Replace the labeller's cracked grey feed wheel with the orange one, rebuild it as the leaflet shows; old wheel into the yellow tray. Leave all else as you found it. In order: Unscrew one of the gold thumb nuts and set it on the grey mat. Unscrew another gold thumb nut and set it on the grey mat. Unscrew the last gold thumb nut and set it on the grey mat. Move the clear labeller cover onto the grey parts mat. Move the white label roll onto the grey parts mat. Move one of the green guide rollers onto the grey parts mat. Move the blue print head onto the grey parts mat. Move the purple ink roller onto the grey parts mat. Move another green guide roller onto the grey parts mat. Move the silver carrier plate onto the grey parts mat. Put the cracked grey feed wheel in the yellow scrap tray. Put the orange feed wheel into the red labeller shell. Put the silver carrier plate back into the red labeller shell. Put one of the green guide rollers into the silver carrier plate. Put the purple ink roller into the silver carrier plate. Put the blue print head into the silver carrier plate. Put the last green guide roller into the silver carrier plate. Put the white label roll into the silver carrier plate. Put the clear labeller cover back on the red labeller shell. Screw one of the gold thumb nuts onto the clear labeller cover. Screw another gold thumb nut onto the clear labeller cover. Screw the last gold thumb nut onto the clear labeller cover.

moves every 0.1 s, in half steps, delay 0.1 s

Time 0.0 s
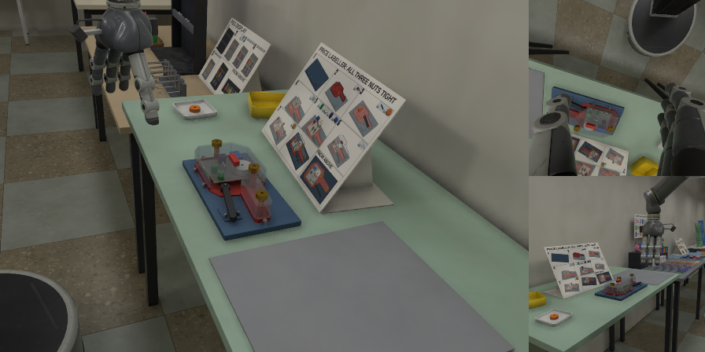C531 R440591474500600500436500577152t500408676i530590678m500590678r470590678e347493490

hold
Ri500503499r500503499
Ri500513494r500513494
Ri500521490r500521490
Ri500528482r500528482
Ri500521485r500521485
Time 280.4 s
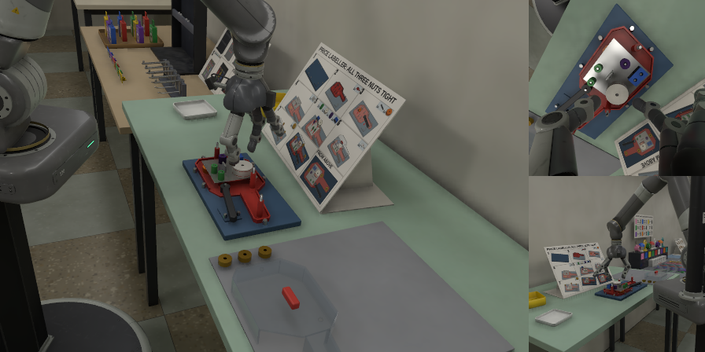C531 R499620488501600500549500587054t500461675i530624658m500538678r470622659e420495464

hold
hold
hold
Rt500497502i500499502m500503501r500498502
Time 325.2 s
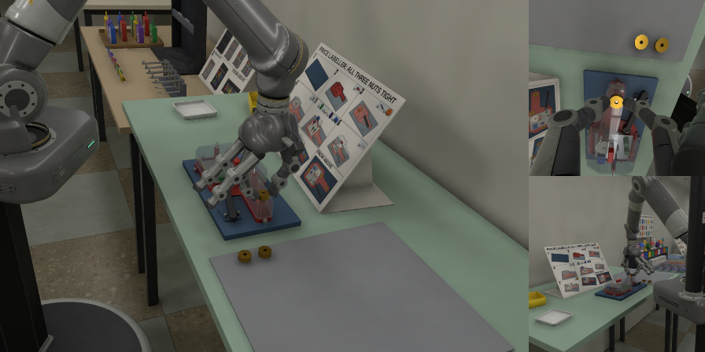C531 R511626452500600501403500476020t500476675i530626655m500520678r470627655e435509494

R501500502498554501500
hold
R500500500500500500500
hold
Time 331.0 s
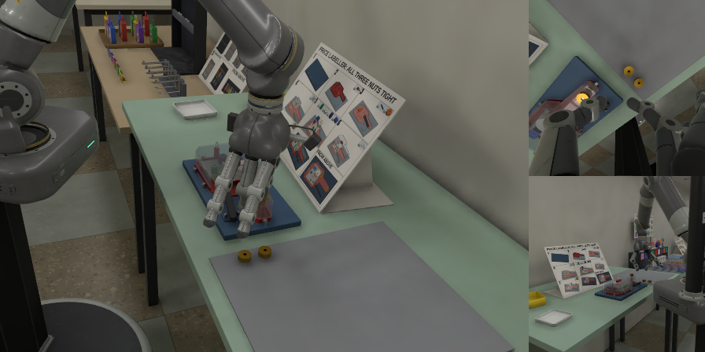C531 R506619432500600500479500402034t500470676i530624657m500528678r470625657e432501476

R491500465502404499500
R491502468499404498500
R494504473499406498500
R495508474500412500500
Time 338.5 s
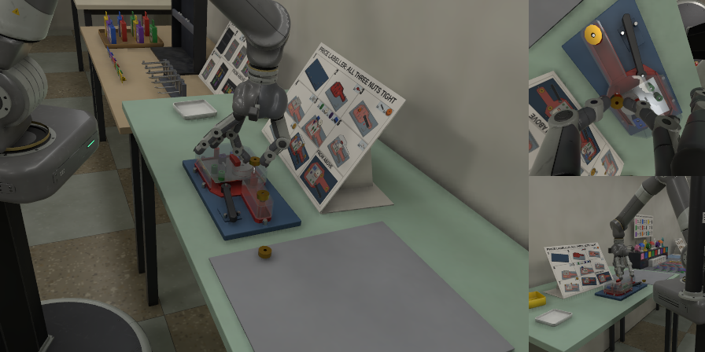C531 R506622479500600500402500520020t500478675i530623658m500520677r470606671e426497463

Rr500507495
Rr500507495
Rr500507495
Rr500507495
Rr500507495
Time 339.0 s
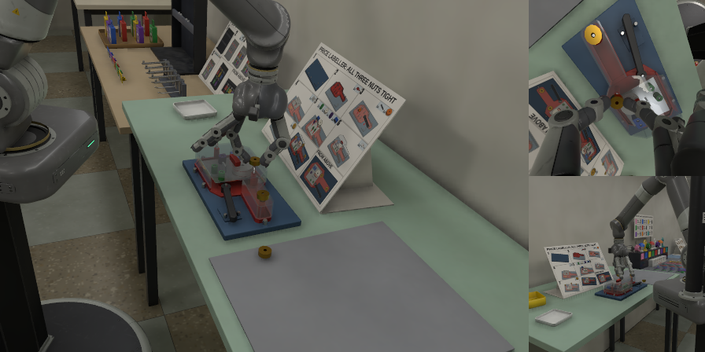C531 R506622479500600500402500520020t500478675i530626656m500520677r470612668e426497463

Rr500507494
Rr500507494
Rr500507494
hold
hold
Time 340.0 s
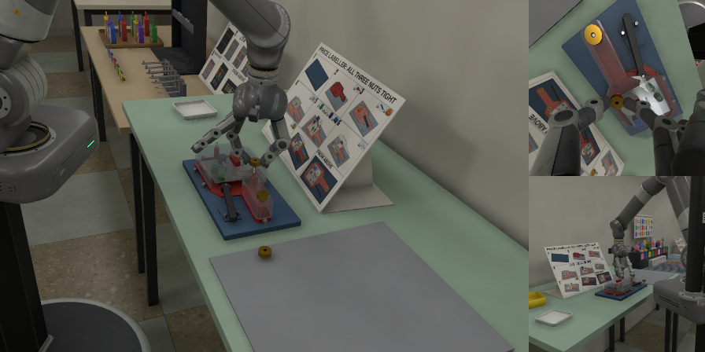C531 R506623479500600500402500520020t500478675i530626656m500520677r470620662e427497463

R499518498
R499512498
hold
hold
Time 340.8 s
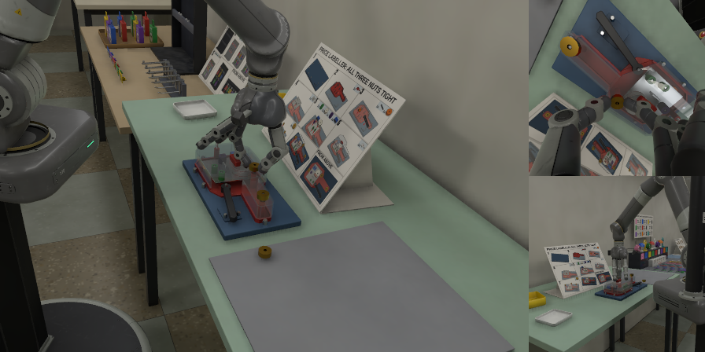C531 R506625479500600500425500566020t500478675i530626656m500521677r470620662e428498465

R500502500500600500500e498502523
R502502499500600500500
R500500500500600500500
R500500500500600500500
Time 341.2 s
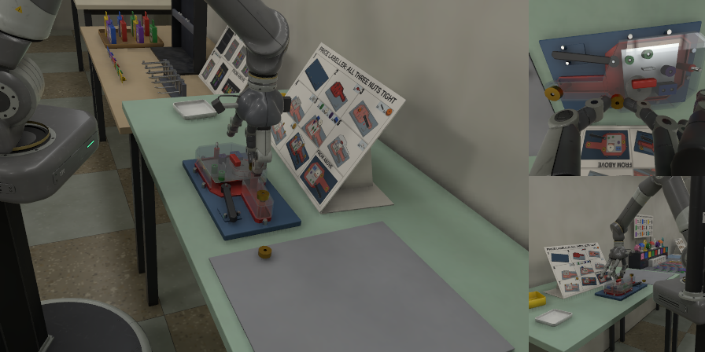C531 R506625479500600500494500600020t500478675i530626656m500521677r470620661e427498469

R502502499500598500500
R502502499500598500500
R502500499500600500500
R502500499500600500500
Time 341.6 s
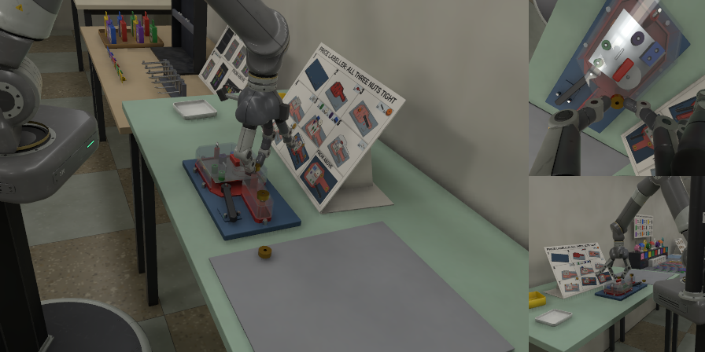C531 R506625479500600500566500575020t500478675i530626656m500521677r470620661e426498472

R502500499500602500500e498504525
R502500499500604500500
R502502499500604500500
R502502499500604500500
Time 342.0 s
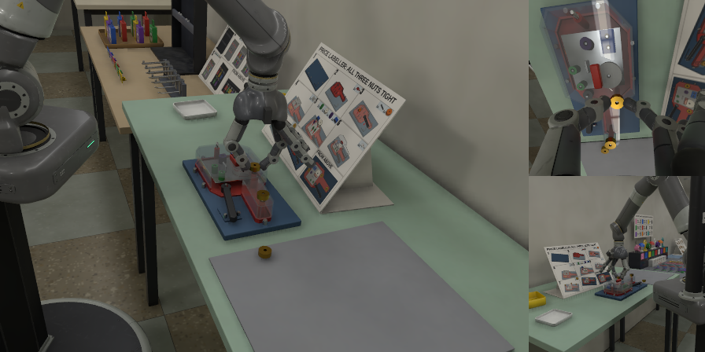C531 R506625479500600500600500505020t500478675i530626656m500521677r470620661e426499478

R502500499500604500500
R502500499500604500500
R502502499500604500500
R502502499500604500500
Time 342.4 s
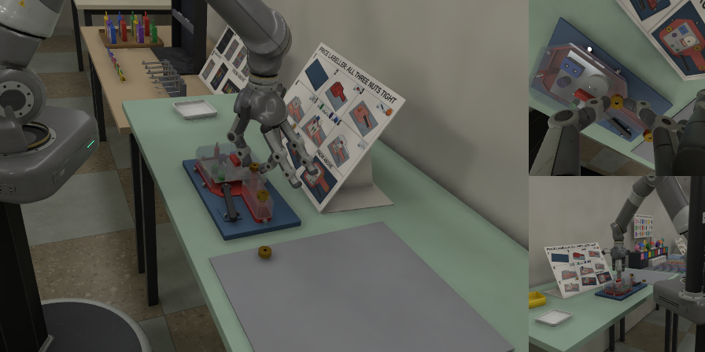C531 R506625479500600500572500430020t500477675i530626656m500520677r470620661e425500482

R502500499500606500500e497508535
R502500499498606501500
R502502499498608501500
R501502497500610500500
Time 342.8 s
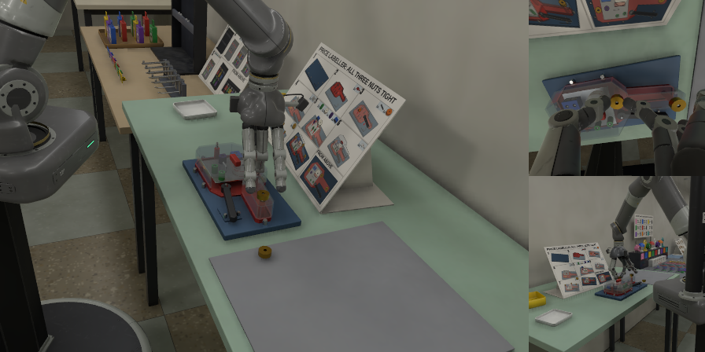C531 R506625479499600500496500400020t500477675i530626656m500520677r470620661e425502490

R499500498499610498500
R500500500500612500500
R502502499500614500500e498526556
R502502499498614501500
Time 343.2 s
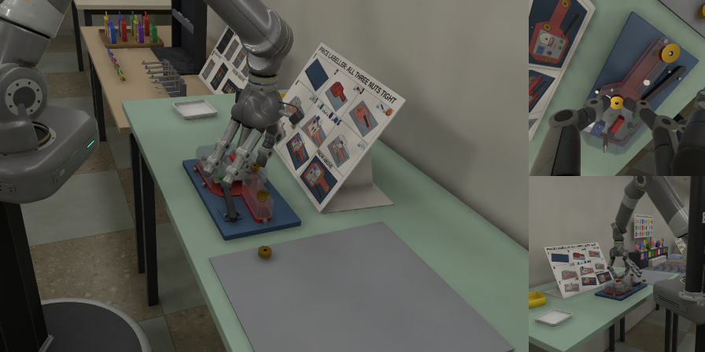C531 R506625479500600501421501439020t500478675i530626656m500520677r470620661e424506500

R500500500498614501500
R502500499500614500500
R499502498500614500500
R500502500500614500500
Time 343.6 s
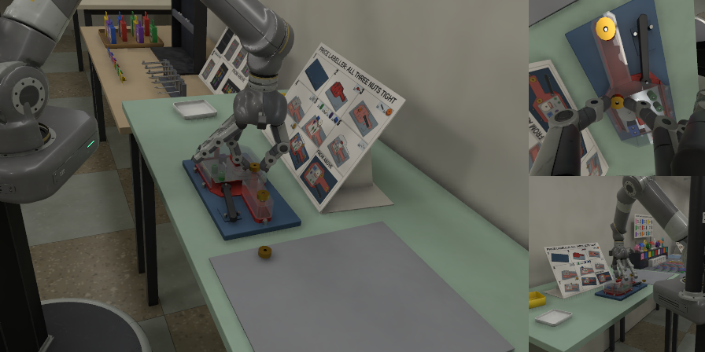C531 R506625479500600500403500524020t500478675i530626656m500521677r470620661e424514514

R500500500500588500500
R500500500500538500500
hold
hold
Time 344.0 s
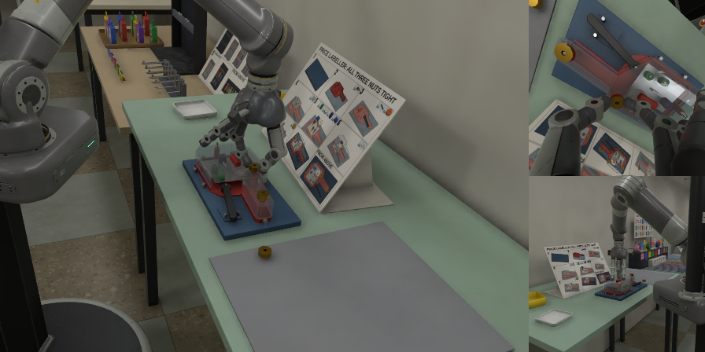C531 R506625479501600500420500560020t500478675i530626656m500521677r470620661e424520521

Rt500506498m500490497r500505495
R500500500500500500500t500502499m500497499r500502498
Rt500499500m500501500r500500501
Rt500498500m500502500r500501500
Rt500497500m500503500r500501499
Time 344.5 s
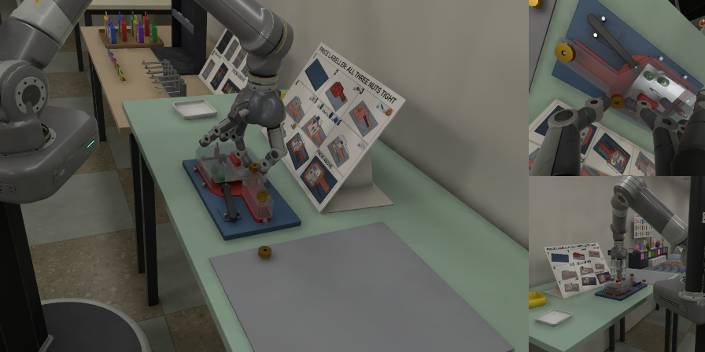C531 R506625479500600500420500560022t500477675i530626656m500522678r470619662e424520521

Rt500496500m500504500r500500501
Rt500494500m500506500r500503498
Ri500499501m500507500r500503497
Rm500507501r500504497
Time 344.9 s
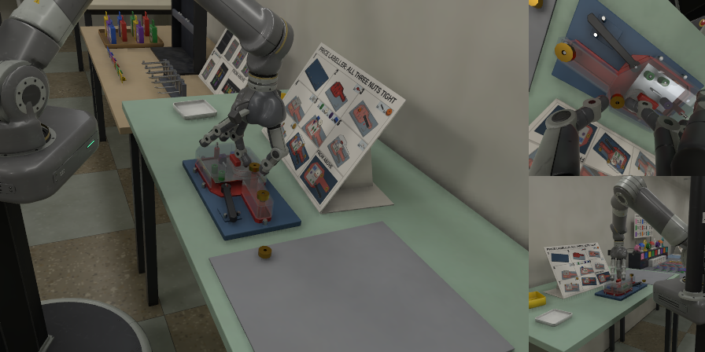C531 R506625479500600500420500560029t500473675i530626656m500524677r470621661e424520521

Rm500507501
R500500500r500504496
R500492500m500506502e499504506
R499482498500492500500m500506502e495502503
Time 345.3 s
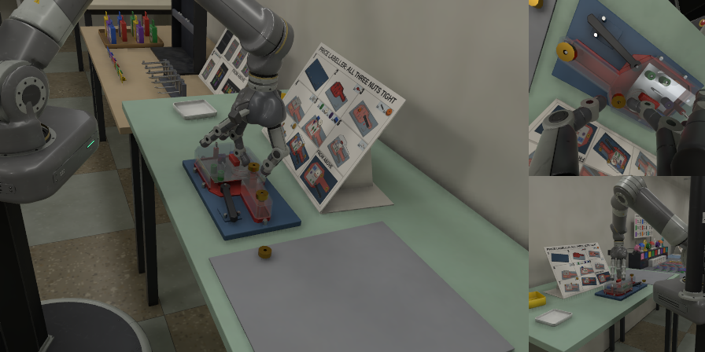C531 R506625479500600500420500560035t500470676i530625657m500528677r470624658e424520521

R500480500500452500500e492476477
R502484499500412500500m500501500e492450448
R501490497500396500500m500496499
R499496498500392500500
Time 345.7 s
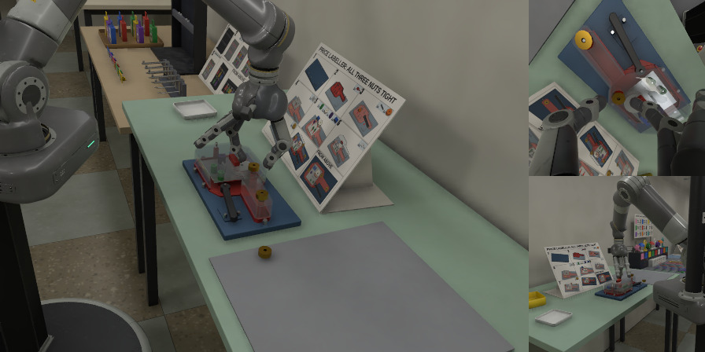C531 R506621479500600500402500517039t500470675i530625657m500533679r470625657e422512512

R500500500500390500500
R500500500500392500500m500498500
R500498500500392500500
R500498500500392500500
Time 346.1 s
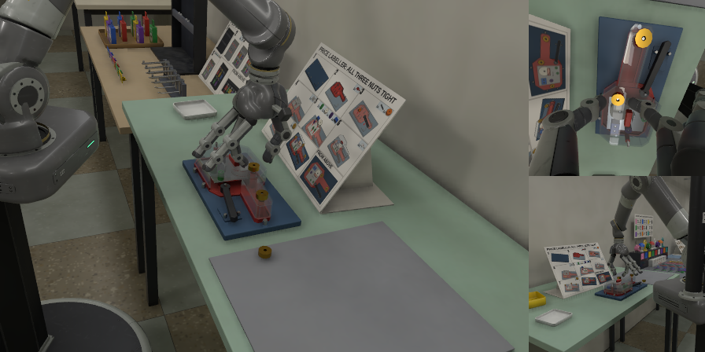C531 R506621479500600500422500437036t500470675i530625657m500529678r470625657e422504499

R500500500500394500500
R500500500502392499500
R500500500502392499500
R499498498500392500500
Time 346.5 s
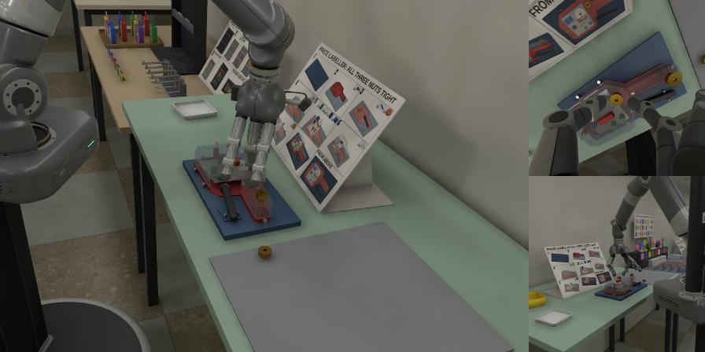C531 R506621479500600500496500400035t500470675i530625657m500528678r470625657e423500489

R500500500500394500500
R500500500500398500500
R497500499500398500500
R498498501500398500500
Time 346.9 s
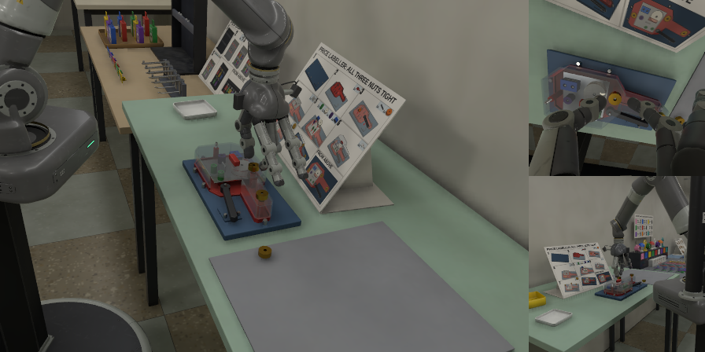C531 R506621479500600500571500430035t500470675i530625657m500528678r470625657e423498481

R500500500500398500500e503498483
R502500499501396502500
R500500500501396502500
R499500498500398500500
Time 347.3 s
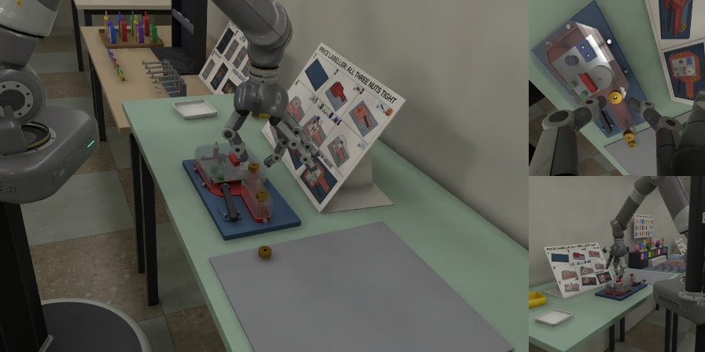C531 R506621479500600500600500503035t500470675i530625657m500528678r470625657e424498477

R499500498500398500500
R500500500500400500500
R500500500500402500500
R499500498500402500500
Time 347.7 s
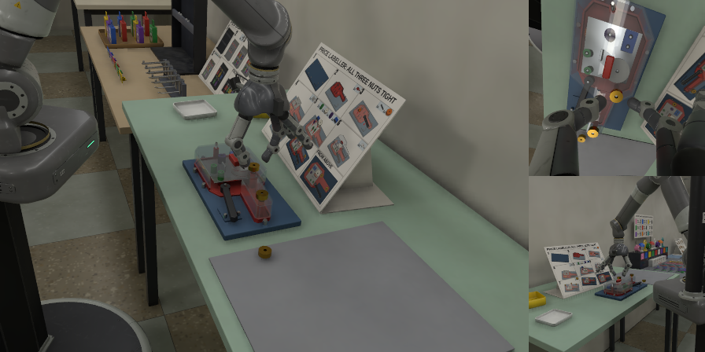C531 R506621479500600500568500574035t500470675i530625657m500528678r470625657e424497473

R500500500500402500500
R500500500500402500500e502500492
R500498500500402500500
R500498500500402500500
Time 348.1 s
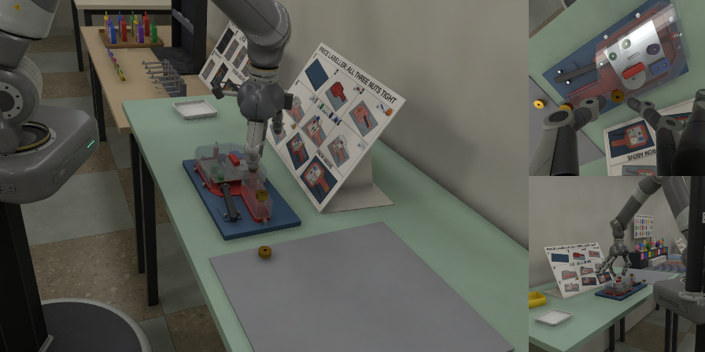C531 R506621479500600500497500600035t500470675i530625657m500528678r470625657e425497470

R502500499500402500500
R502500499500402500500
R500500500500402500500
R498502501500424500500
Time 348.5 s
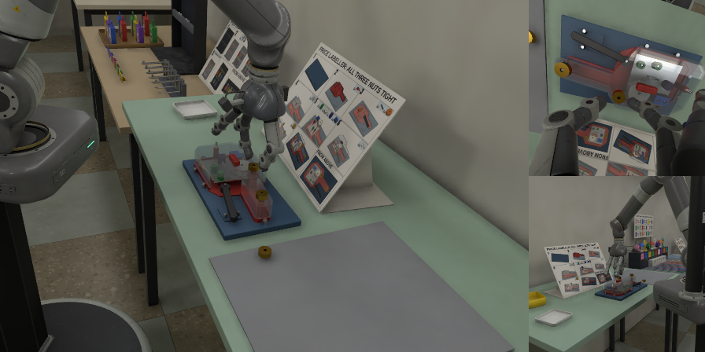C531 R506621479500600500428500570035t500470675i530625657m500528678r470625657e425497466

R500504500500456500500
R500504500501474502500
R500504500500480500500
R500504500500480500500
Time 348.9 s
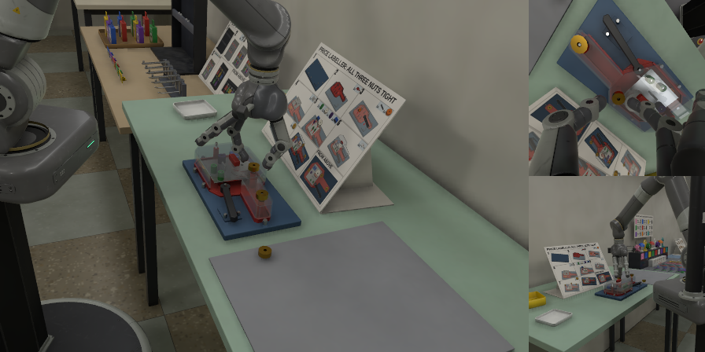C531 R506622479500600500409500541035t500470675i530625657m500528678r470625657e426497465

R500504500500480500500
R500504500500480500500
R499506498500478500500
R499506498500478500500e508502483
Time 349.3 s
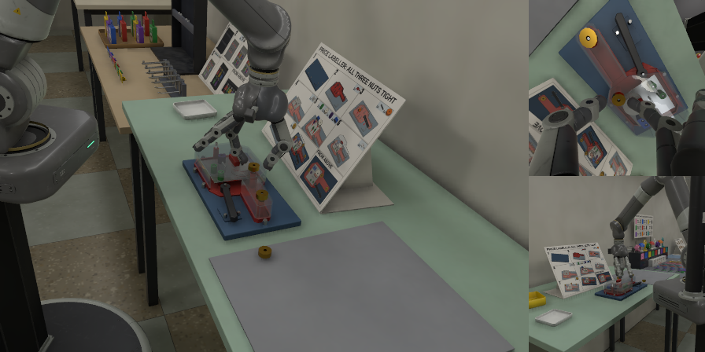C531 R506623479500600500403500525035t500470675i530625657m500528678r470625657e427497464

R500506500500480500500e510504465
R502504499500484500500e511504462
R500504500
R498504501
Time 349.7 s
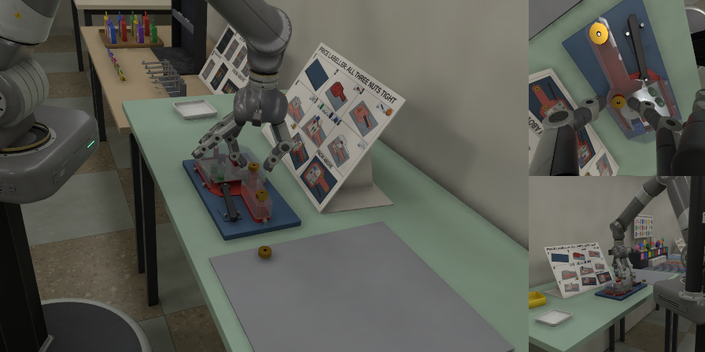C531 R506624479500600500401500512035t500470675i530625657m500528678r470625657e429498458

hold
R502500499
R502500499
hold
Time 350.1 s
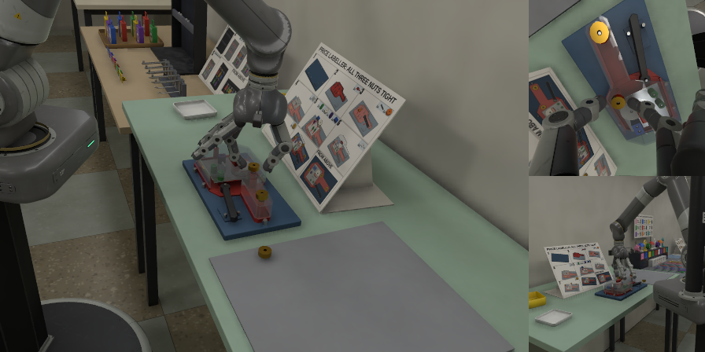C531 R506625479500600500401500512035t500470675i530625657m500528678r470625657e429498458

R498500501t500504500m500495500
R495502503
R494504506m500495500
Rt500504500m500495500
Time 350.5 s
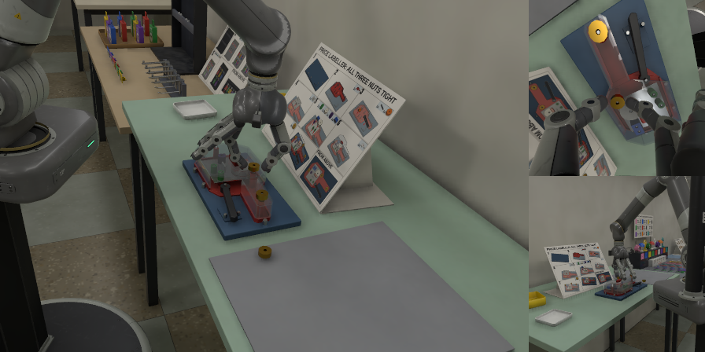C531 R505625480500600500401500512028t500473675i530625657m500524678r470625657e429498458

R500500500t500504500m500495500
Rt500504500
Rt500501501m500499500
Rt500502499i500498501m500495498r500499501
Rt500505498i500494505m500490496r500494505
Rt500508497i500493506m500486495r500493506
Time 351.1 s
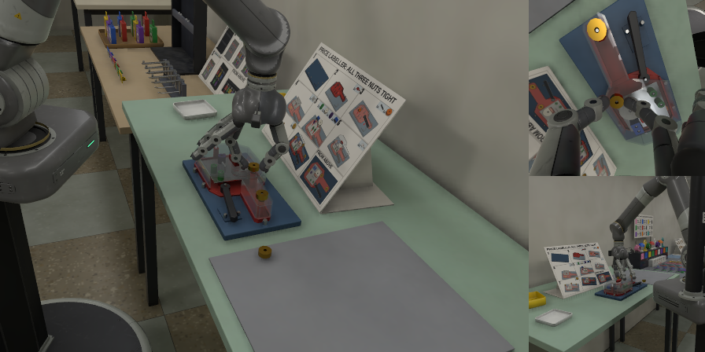C531 R505625480500600500401500512022t500476676i530623658m500521678r470623658e429498458

Ri500492506r500492506
Ri500492506r500492506
Ri500492506r500492506
Ri500505496r500505496
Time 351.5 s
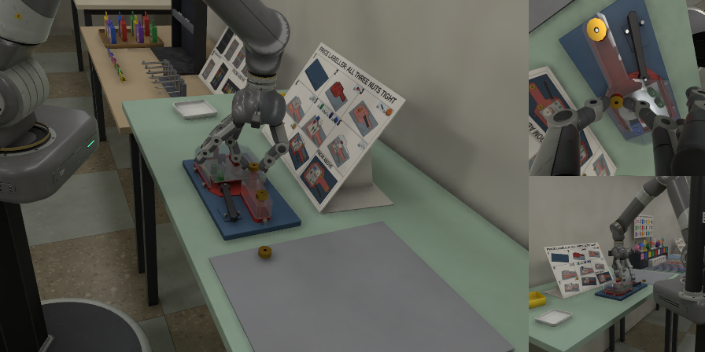C531 R505625480500600500401500512020t500477675i530614666m500520678r470614665e429498458

Ri500506496r500506496
Ri500506496r500506496
Ri500505496r500505496
Ri500503497r500504496
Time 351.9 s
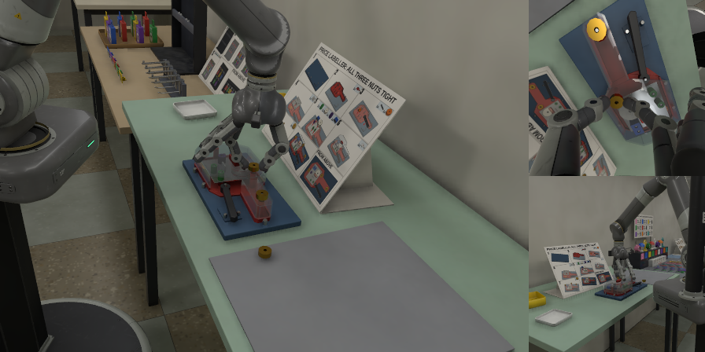C531 R505625480500600500401500512020t500477675i530621661m500520678r470620661e429498458

Ri500502498r500503497
hold
hold
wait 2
R500500500500544500500i500507494r500503497
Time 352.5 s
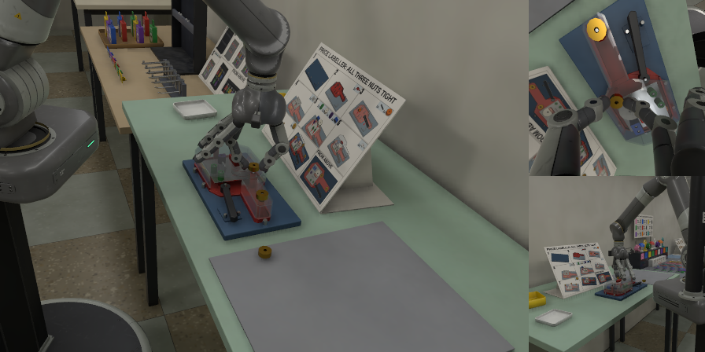C531 R505625480500600500401500512020t500477675i530619662m500520678r470623658e429498458

R500500500500588500500
R500500500500600500500
R500500500500600500500
R500500500500602500500i500502498
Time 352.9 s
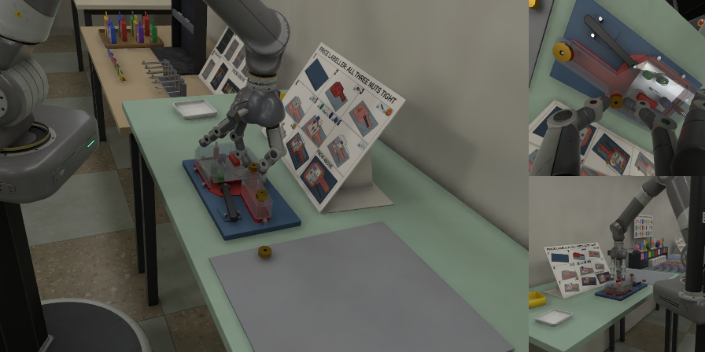C531 R506625480500600500434500575020t500477675i530625657m500520678r470626655e428498461

R500500500500602500500
R500500500500602500500
R500500500500602500500
R498500501500602500500
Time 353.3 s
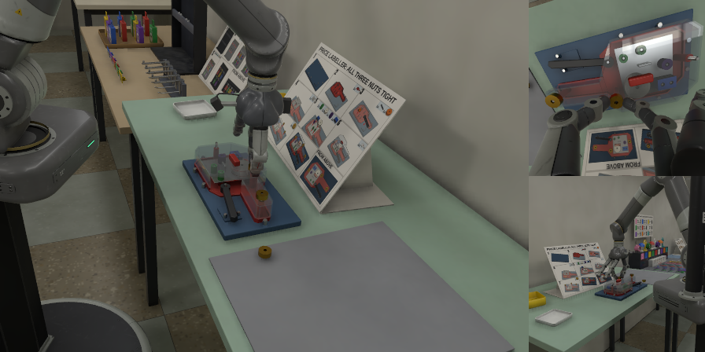C531 R506626480500600500508500600020t500476675i530625657m500520678r470626655e428498465

R498500501500600500500
R500500500500600500500
R500500500500602500500
R500500500500602500500
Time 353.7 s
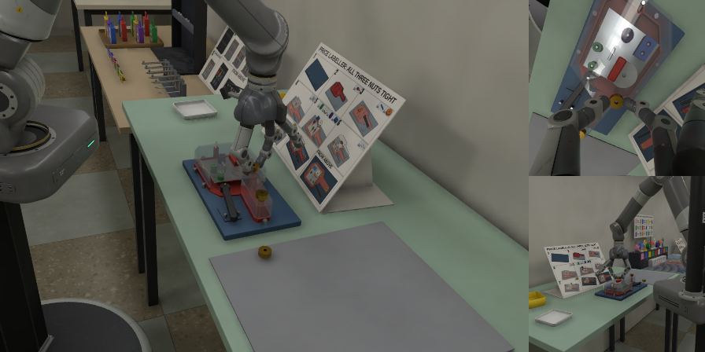C531 R506626480500600500577500564020t500476675i530625657m500520678r470626655e427498468

R500500500500600500500
R500500500500600500500
R500500500500600500500
R500500500500602500500
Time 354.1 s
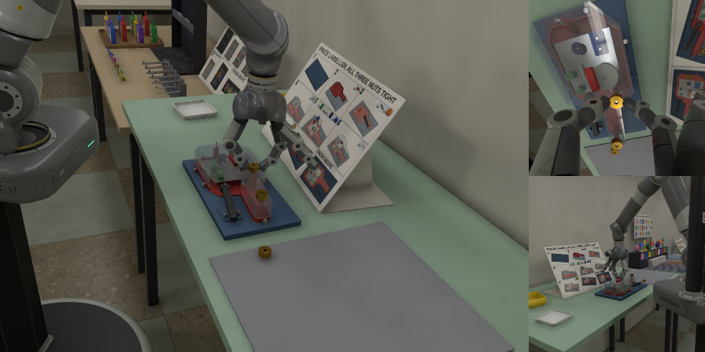C531 R506626480500600500600500491020t500476675i530625657m500520678r470626655e427498472

R500500500500602500500e495502525
R501500502500600500500
R501500502500600500500
R500500500500602500500
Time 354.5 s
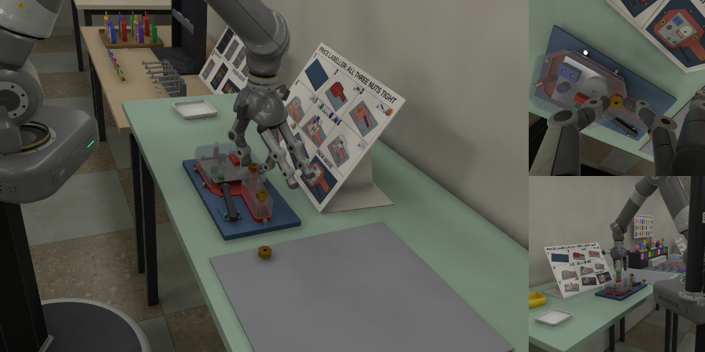C531 R506626480500600500563500423020t500476675i530625657m500520678r470626655e426498477

R498500501500602500500
R498500501500602500500
R500500500500604500500
R500500500498606501500
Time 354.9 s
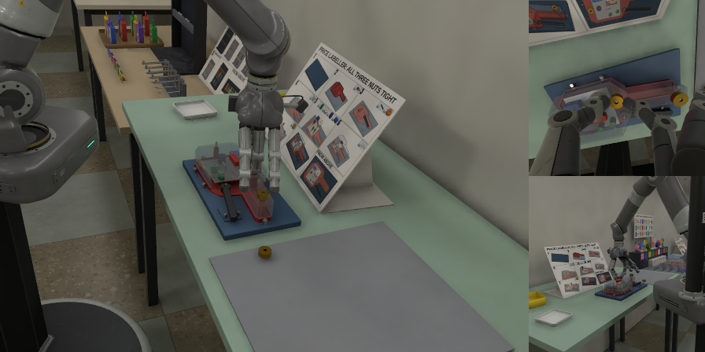C531 R506626480500600501488501401020t500476675i530625657m500520678r470626655e425499481

R500500500498606501500
R500500500500606500500
R500498500500606500500
R500500500500608500500
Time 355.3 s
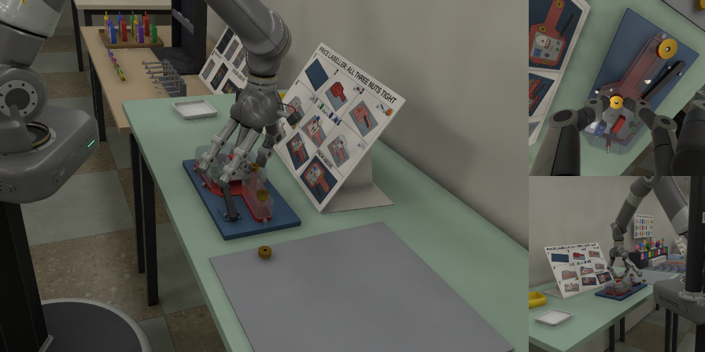C531 R505626480500600501418500442020t500476675i530625657m500520678r470626655e424501488

R500500500500610500500e494514545
R500498500498610501500
R500500500498610501500
R500500500500590500500
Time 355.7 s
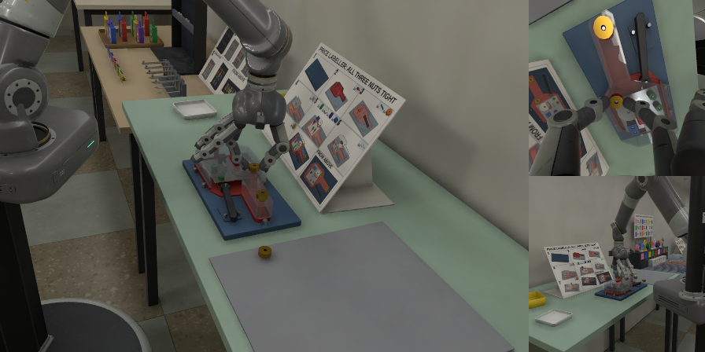C531 R506626480500600500403500525020t500476675i530625657m500520678r470626655e424505498

R499500498500562500500e496522545
R499500498498548501500e498542573
R498502501498546501500e499564597
R499500503500544500500e501578600
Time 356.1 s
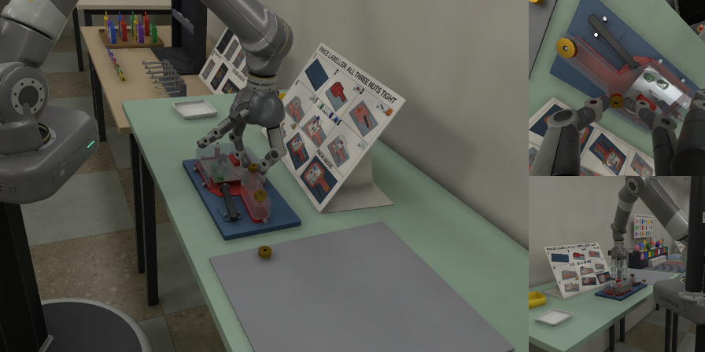C531 R505626480499600500423500564020t500476675i530625657m500520678r470626655e423514514

R501498502500528500500e502558568
hold
hold
hold
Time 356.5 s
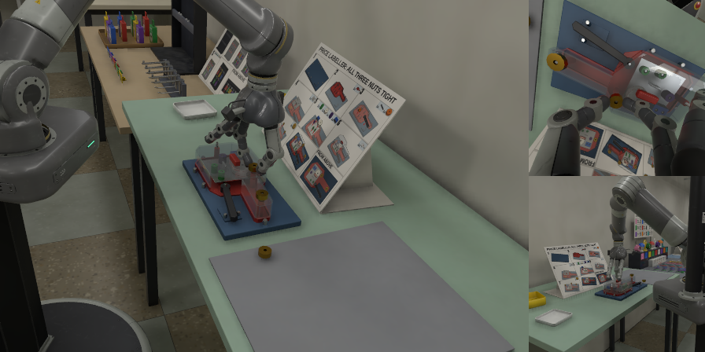C531 R506626480500600500431500573020t500476676i530625657m500519678r470626655e424521522

Rt500505499i500501499m500493498
Rt500501500i500501500m500499500
Rt500499500m500501500
Rt500497500m500502500
Rt500496500i500501499m500503500
Rt500494500m500507500
Rt500496500r500499501
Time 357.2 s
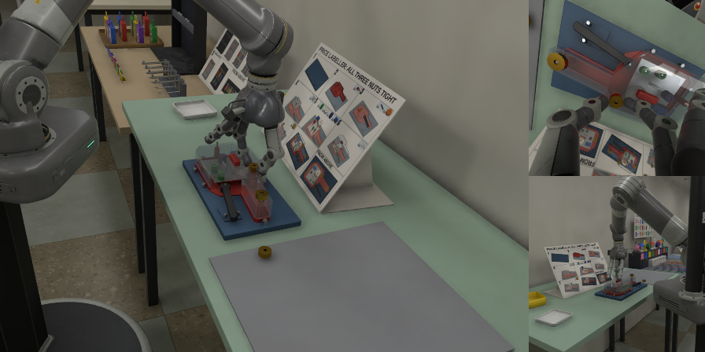C531 R505625480500600500431500573026t500473676i530623658m500522678r470626655e424521522

Rt500498500
hold
hold
R500496500r500500501
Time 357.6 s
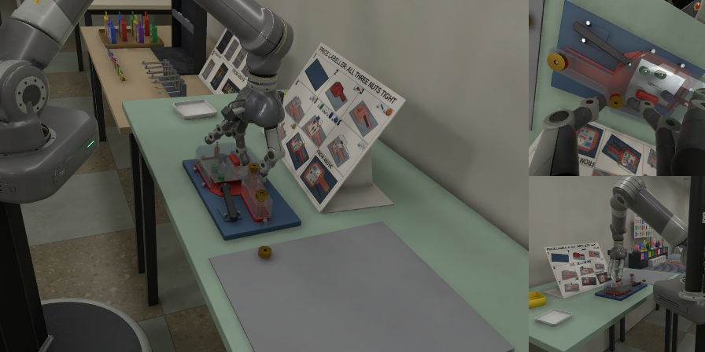C531 R505625480500600500431500573035t500470676i530623658m500528678r470625656e424521522

R500488500e495504508
R502482499502488499500e495506510
R500484500500456500500e493488490
R499488498500428500500i500502498e491464465
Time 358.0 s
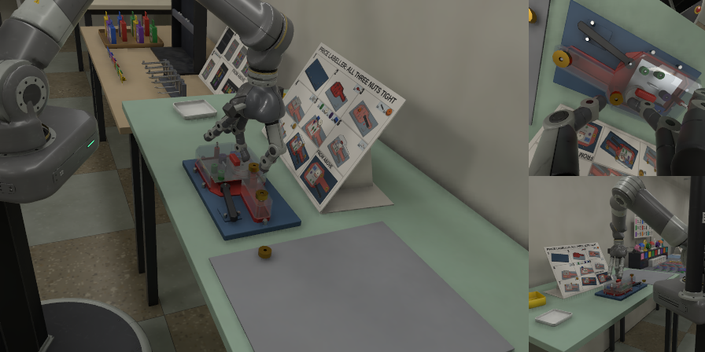C531 R506622480500600500421500561035t500470676i530623658m500528678r470625657e423520522

R501492497500412500500e493452449
R501496497500400500500
R500500500500394500500
R498500501500392500500i500503497
